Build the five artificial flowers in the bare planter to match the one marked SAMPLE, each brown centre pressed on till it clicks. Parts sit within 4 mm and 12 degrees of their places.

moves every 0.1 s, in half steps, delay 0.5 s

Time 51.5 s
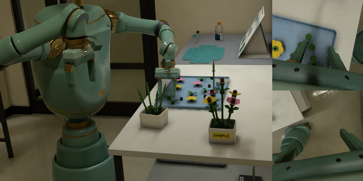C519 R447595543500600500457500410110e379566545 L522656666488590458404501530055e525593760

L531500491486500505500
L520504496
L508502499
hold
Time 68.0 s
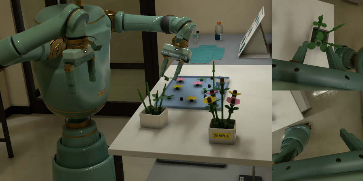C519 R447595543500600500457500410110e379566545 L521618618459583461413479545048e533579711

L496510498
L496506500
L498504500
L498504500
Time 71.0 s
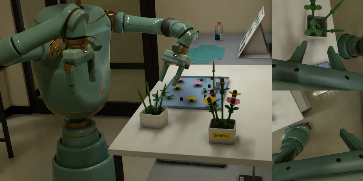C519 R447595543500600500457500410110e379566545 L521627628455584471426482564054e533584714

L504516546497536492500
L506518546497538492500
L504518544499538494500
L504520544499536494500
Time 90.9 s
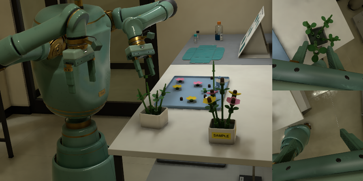C519 R447595543500600500457500410110e379566545 L501616624522586454416492446048e531559707

L503524492
L501522494
L502516496
L502510498
hold
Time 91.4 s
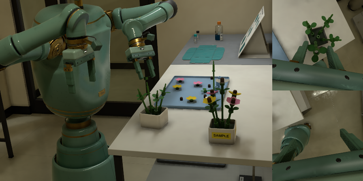C519 R447595543500600500457500410110e379566545 L502619623523585453416492446048e531562706

L500504500
L500504498
hold
hold
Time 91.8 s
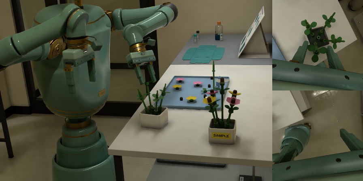C519 R447595543500600500457500410110e379566545 L502623622523585453416493446048e531564705

hold
L500510498
L501524494
L503530492
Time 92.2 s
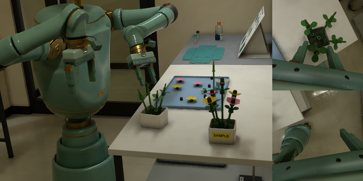C519 R447595543500600500457500410110e379566545 L502624621523585453416493446048e531566705

L503526492
L502516496
L500508498500500500510
L500500500500500500506
hold
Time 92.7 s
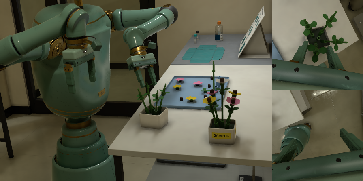C519 R447595543500600500457500410110e379566545 L503627620523585453416493446048e531567704

hold
hold
hold
L498488504
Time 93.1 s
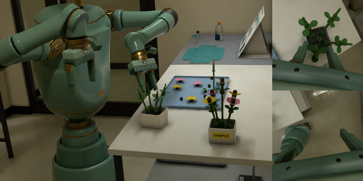C519 R447595543500600500457500410110e379566545 L503631619523585453416493446056e531571703

L497474510
L500460516
L506452524502500500500
L525446534504502502500
L542444544506502503482
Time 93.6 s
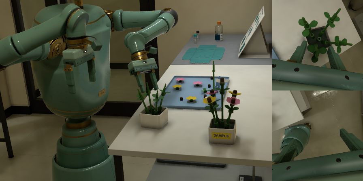C519 R447595543500600500457500410110e379566545 L503631619523585453416492446054e531570703

L563448552508502503500
L578454557510504503500
L588462560510504503500
L592468562512504503500
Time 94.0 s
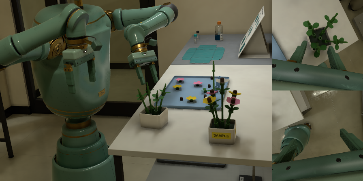C519 R447595543500600500457500410110e379566545 L505620624522586454416493446054e532563709

L594476559512504503500
L596482559512504503500
L596486557512502503500
L596490557512502503500
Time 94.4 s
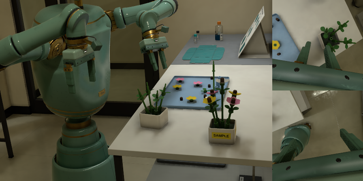C519 R447595543500600500457500410110e379566545 L521610636519589459415494448036e534558727

L596494557512504503500
L598500557512504501500
L596504555510502501500
L591510552508502501500
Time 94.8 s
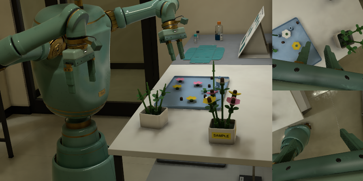C519 R447595543500600500457500410110e379566545 L538607647516592465413496450036e533558737

L581516545508502501500
L568524536508502499500
L546528524
L527528513
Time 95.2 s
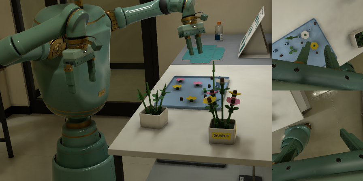C519 R447595543500600500457500410110e379566545 L559606659513595473412498452036e533560743

L511518505502500498500
L502508502
hold
hold
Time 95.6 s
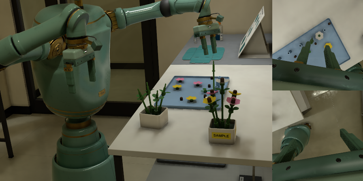C519 R447595543500600500457500410110e379566545 L576611668511597478411499454036e533564743

hold
L500508500
L500520500
L500540500
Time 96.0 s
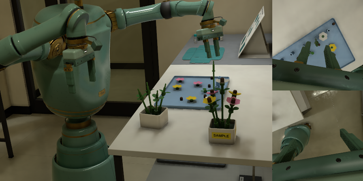C519 R447595543500600500457500410110e379566545 L577614669511597479411500454036e533566742

L500556500
L500558500
L500546500
L498524500
L498508500
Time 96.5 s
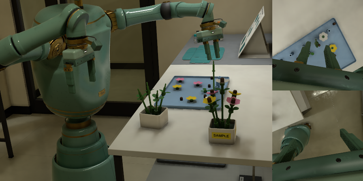C519 R447595543500600500457500410110e379566545 L577618669511597479411500454036e534568742

hold
hold
L500500500500500500464
hold
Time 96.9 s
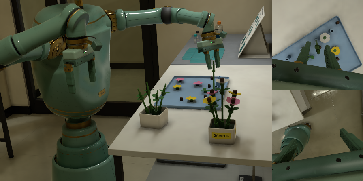C519 R447595543500600500457500410110e379566545 L578628669511597479411500454036e534573742

hold
hold
hold
hold
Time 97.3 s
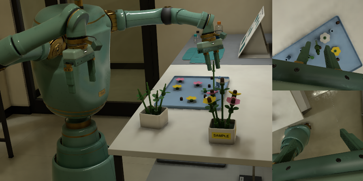C519 R447595543500600500457500410110e379566545 L578628669511597479411500454024e534573743

L498484502
L498468502
L500450500
L498442498
L487438491
L474438480
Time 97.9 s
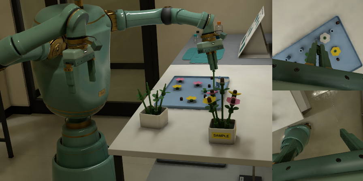C519 R447595543500600500457500410110e379566545 L577628669511597479411500454008e534573743

L457438466
L444436455
L433438446
L426440441
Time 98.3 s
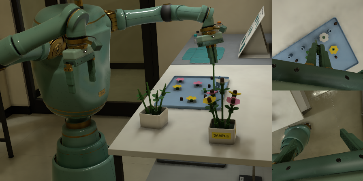C519 R447595543500600500457500410110e379566545 L577619669512597479411501454008e534569742

L424444439500502502500
L422448439
L422452437
L420454435
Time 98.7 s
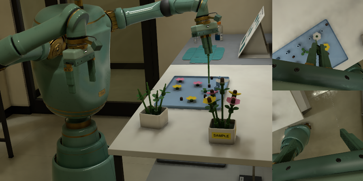C519 R447595543500600500457500410110e379566545 L569606662512597479411501454008e533562739

L420458435
L417460433
L417466433
L417472433500502500500
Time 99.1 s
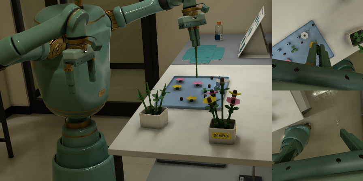C519 R447595543500600500457500410110e379566545 L554594649511597479411500455008e532552731

L415480432
L415490430
L415508432
L422528437
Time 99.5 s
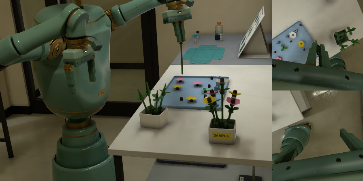C519 R447595543500600500457500410110e379566545 L535584633511597479411500455008e527541715

L443558453
L465584471
L485590489
L496578498
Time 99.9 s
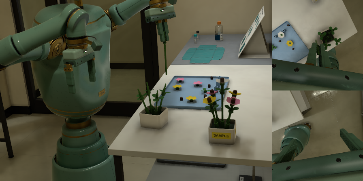C519 R447595543500600500457500410110e379566545 L517581618511597479410501455008e520536699

L500560502
L500544502
L500526502
hold
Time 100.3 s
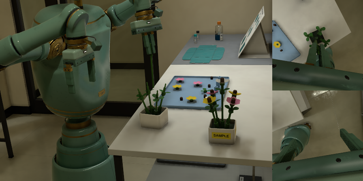C519 R447595543500600500457500410110e379566545 L506592610511597479411501455008e518540691

hold
hold
L498510500
L498520500
